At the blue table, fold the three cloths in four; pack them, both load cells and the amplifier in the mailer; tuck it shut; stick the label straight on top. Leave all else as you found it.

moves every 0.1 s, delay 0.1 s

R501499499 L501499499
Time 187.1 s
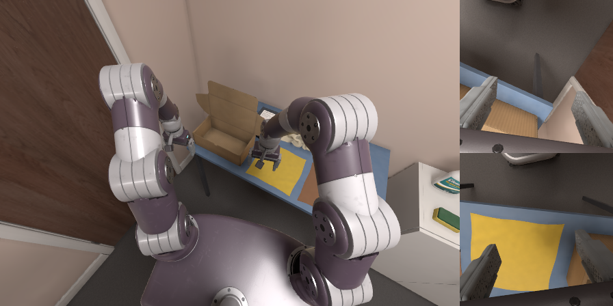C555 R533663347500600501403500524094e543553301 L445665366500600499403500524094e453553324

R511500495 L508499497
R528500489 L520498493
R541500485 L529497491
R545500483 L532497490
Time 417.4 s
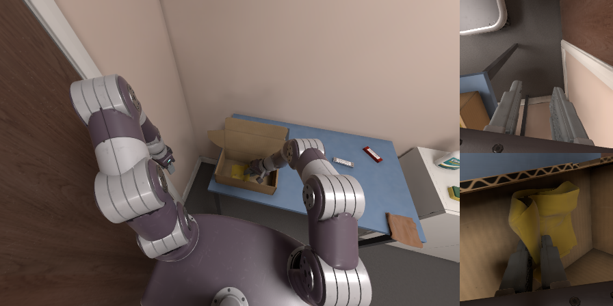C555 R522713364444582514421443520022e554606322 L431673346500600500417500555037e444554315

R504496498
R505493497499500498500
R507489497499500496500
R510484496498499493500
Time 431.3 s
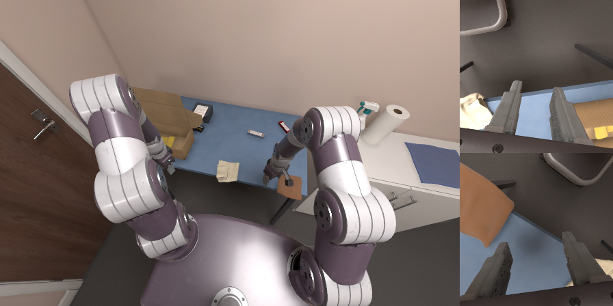C555 R549688342500600501415500447064e551568312 L431672346500600500417500555037e444554315

R524500488501481499496
R523500488501481499500
R523501488501481499500
R523500488501481499500
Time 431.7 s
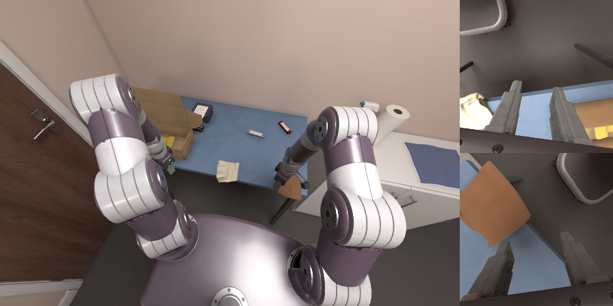C555 R559688338500600502433502426060e557566310 L431672346500600500417500555037e444554315

R522500489501481499500
R520501490503483498500
R517503490507486497496
R512505492512489496500e509500500 Le500500499
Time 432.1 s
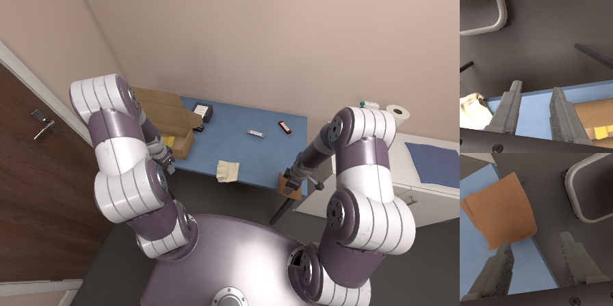C555 R568689334501600505455505411060e563566308 L431672346500600500417500555037e444554315

R509507493515492495500e506503501
R507508494517493494500e506509501
R507508494518494493500e506514501
R507506495518494493500
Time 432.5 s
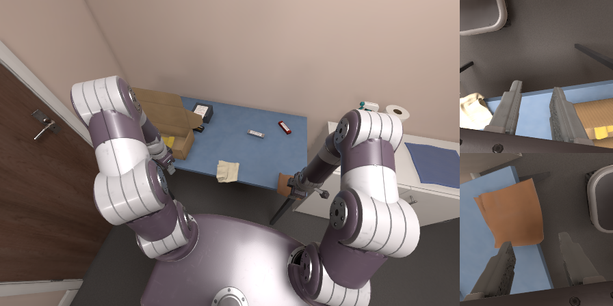C555 R572692331506597524469525408056e567568308 L431673346500600500417500555037e444554314

R506507495517495492497
R505511496518497492500
R503514496518498493500
R501516497519499494500
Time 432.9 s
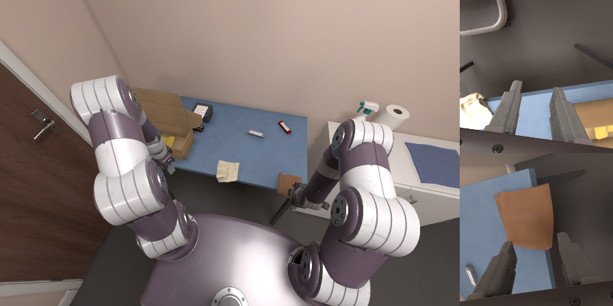C555 R574695329513587548479550416053e569577309 L431672346500600500417500555037e444554314

R500517498519500495500
R499519497519500495500
R499519497519500495500
R500521498520500495500
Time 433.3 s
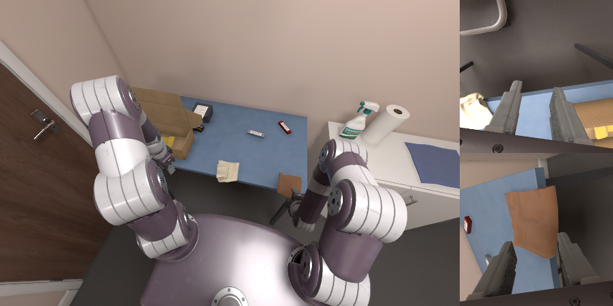C555 R575703329519570569485571432053e571598312 L431672346500600500417500555037e444554314

R500524499520500494500
R501530501519500494500
R501533502517499494500
R500523500511499496500
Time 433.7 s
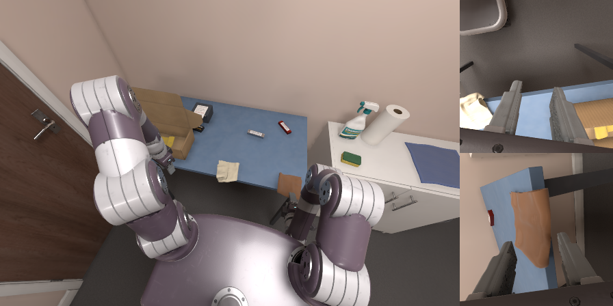C555 R575713329523547585492588454053e570625308 L431672346500600500417500555037e444554314

R500509499
hold
hold
hold
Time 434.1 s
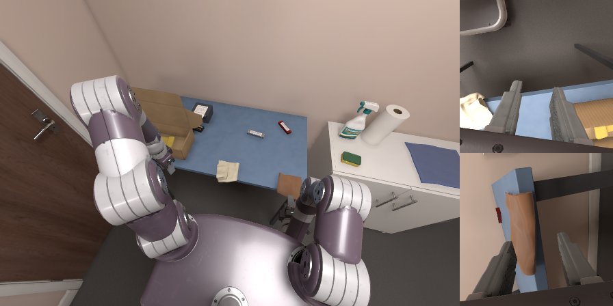C555 R575719329524537590496593463053e570636305 L431672346500600500417500555037e444554314

R500500499
R500501499
hold
hold
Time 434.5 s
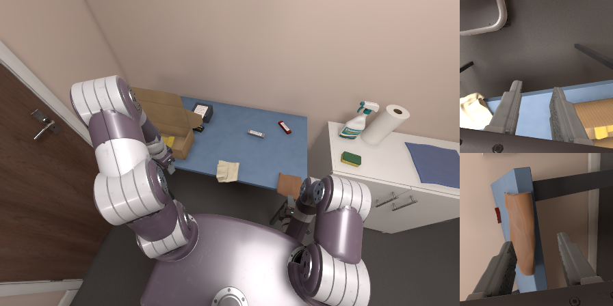C555 R575719329524538590495593462053e570636305 L431672346500600500417500555037e444554314

hold
R502497510502500502500
R505494520503499504497
R506494525503499503500
R506496522503500501491
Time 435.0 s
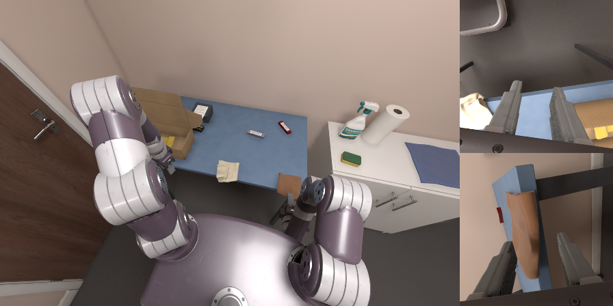C555 R576718333523536590493593465050e571634305 L431672346500600500417500555037e444554314

R503497513
R501497504501500500489
R500497499
R500497498500500500488
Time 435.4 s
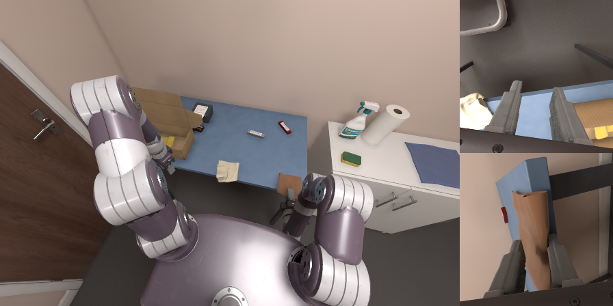C555 R577717340522534591492594467030e571633307 L431672346500600500417500555037e444554314

R500498498
R500499498500500500482
hold
R500500498
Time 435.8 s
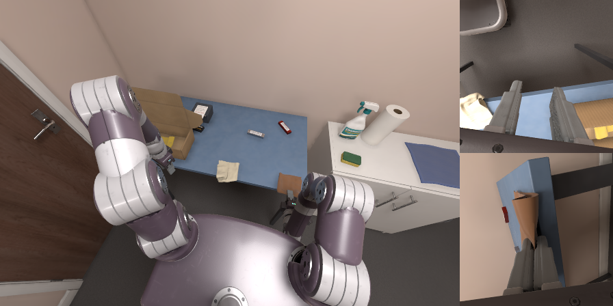C555 R577716339522534591492594467003e571632307 L431672346500600500417500555037e444554314

hold
hold
R500499499
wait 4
R501499499
hold
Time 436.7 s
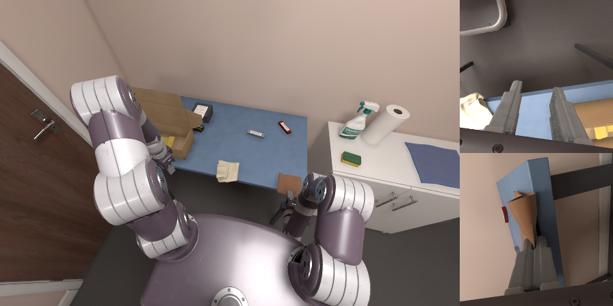C555 R577717339522534591492594467003e571633307 L431672346500600500417500555037e444554314

hold
R500499499
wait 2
R499499496
R498499492
R498499489
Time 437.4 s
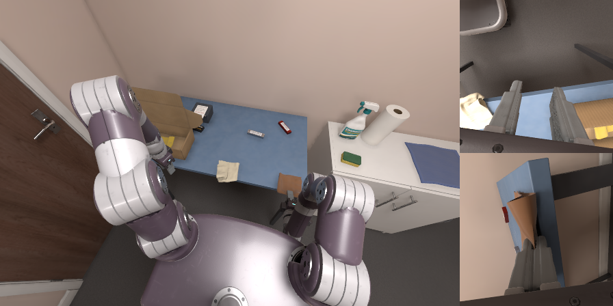C555 R577716339522534591492594467003e571633307 L431672346500600500417500555037e444554314

R498500489500500500513
hold
hold
hold
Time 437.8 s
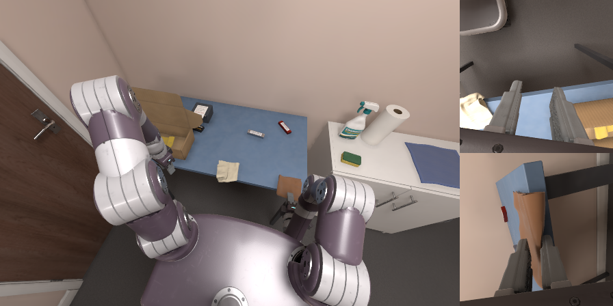C555 R576717335522534591492594467016e571634306 L431672346500600500417500555037e444554314

R500499499500500500514
R500499499
R501499500500500500504
hold
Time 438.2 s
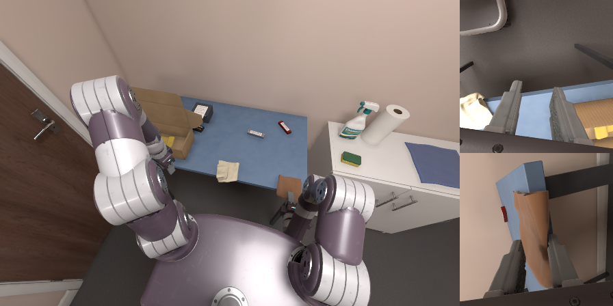C555 R576717335522534591492594467030e571633306 L431672346500600500417500555037e444554314

R501499501
R501500504
R502500508
R502500508
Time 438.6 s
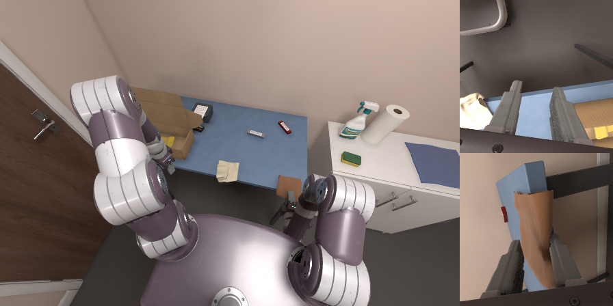C555 R576717336522534591492594467034e571633306 L431672346500600500417500555037e444554314

R502498507500500500485
hold
R500498500500500500479
hold
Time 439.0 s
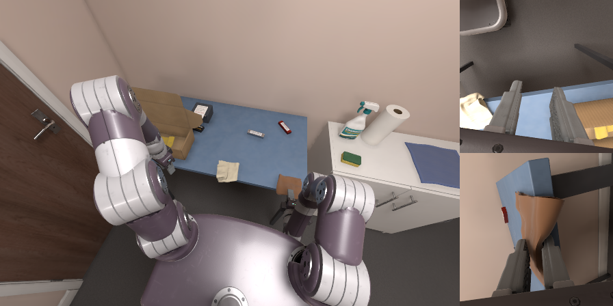C555 R577716339522534591492594466019e571632307 L431672346500600500417500555037e444554314

hold
R500500499
hold
R500499499
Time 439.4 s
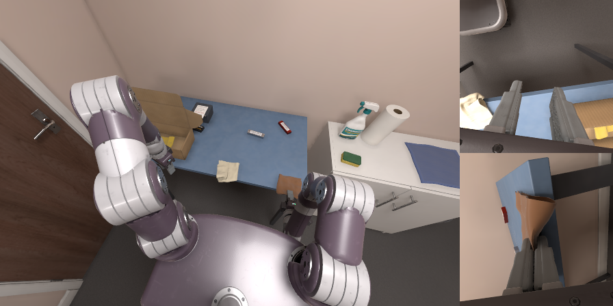C555 R577717339522534591492594466006e571632307 L431672346500600500417500555037e444554314

hold
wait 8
R501481502499501501500
R502464505496503503500
R503457510491502503500
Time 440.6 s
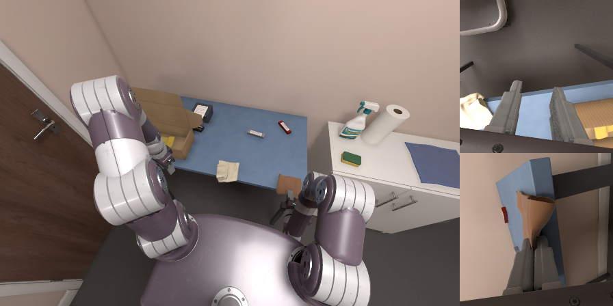C555 R577714339523535591492594466006e571629308 L431672346500600500417500555037e444554314

R504459513487501504500
R504461514484500504500
R503464513483500505500
R502470510483500505500
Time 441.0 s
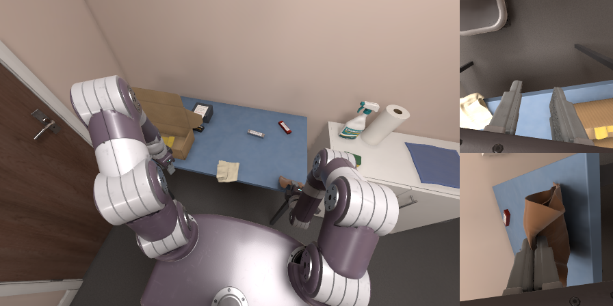C555 R578697344522551583486586451006e570601311 L431672346500600500417500555037e444554314

R501475508482500505500
R500478506482500505500
R500479506482500506500
R500479506482500506500
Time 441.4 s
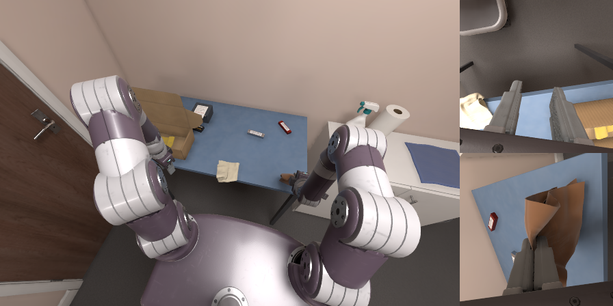C555 R579686348518571568481570431005e568576308 L431672346500600500417500555037e444554314

R500479505481500505500
R499480504482501506500
R498483502483503507500
R498485501483505507500
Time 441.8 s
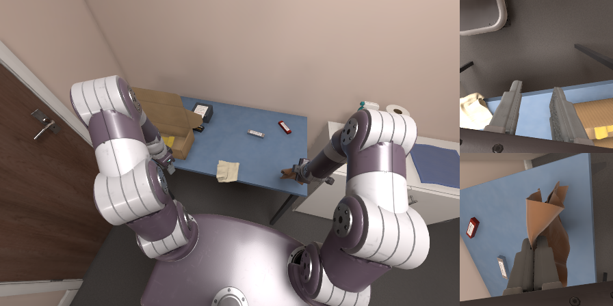C555 R578678351512588547475548416005e566562303 L431672346500600500417500555037e444554314

R498485500483505506500
R497485500483505506500
R495486500484506506500
R494487499486508505500
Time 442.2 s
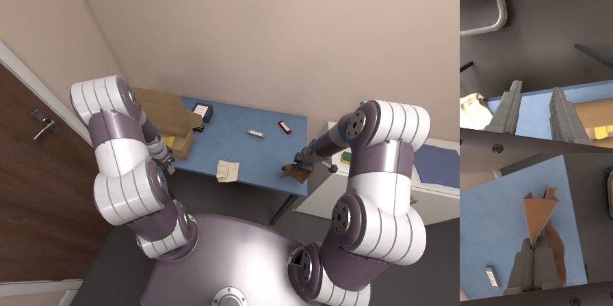C555 R577672351506597524466524409005e565557302 L431672346500600500417500555037e444554314

R492488497489511504500
R490491496493514503500
R487492495496517503500
R486493494497518502500
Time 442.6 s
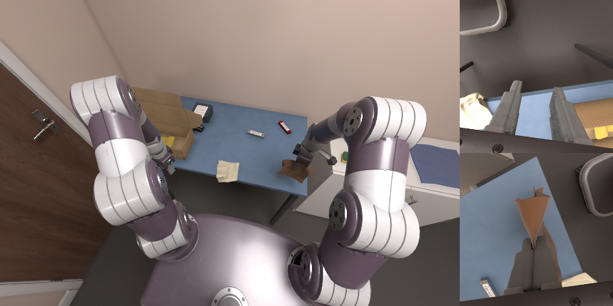C555 R574667351502600507451507413005e564556303 L431672346500600500417500555037e444554314

R486493494497518502500
R486493495497518502500
R486493495498518501500
R486493495498518501500
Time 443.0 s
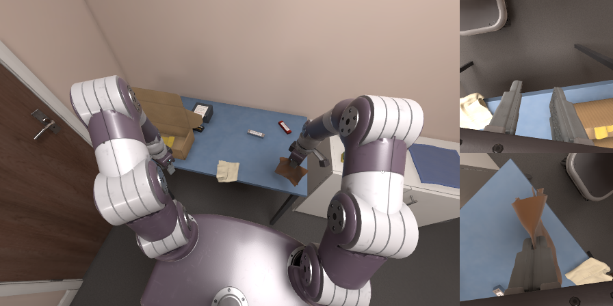C555 R568665349501600503430502429004e561555302 L431672346500600500417500555037e444554314

R486493494497518501500
R486493494497518501500
R486493494497518500500
R484494496498519500500
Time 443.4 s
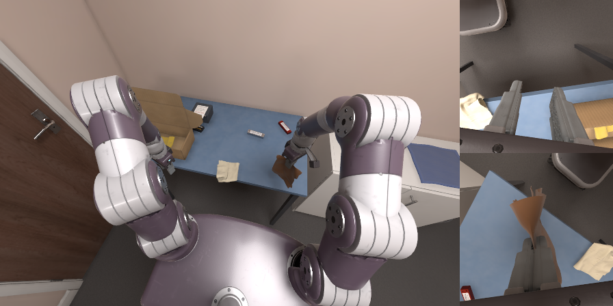C555 R562662347500600500416500446004e558553301 L431672346500600500417500555037e444554314

R481495499499519500500
R478496501500518499500
R476497503500518499500
R475498504501518500500
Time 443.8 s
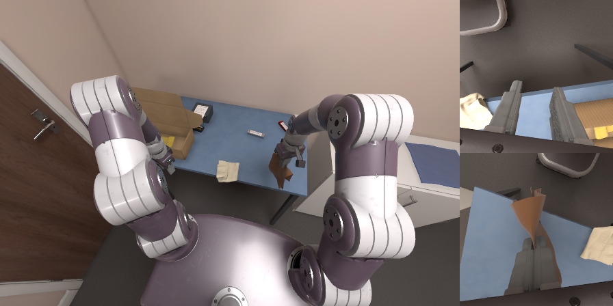C555 R554660347500600497403500474003e553552301 L431672346500600500417500555037e444554314

R475498504502519500500
R475498504502519500500
R475498504501518500500
R475498504501518501500
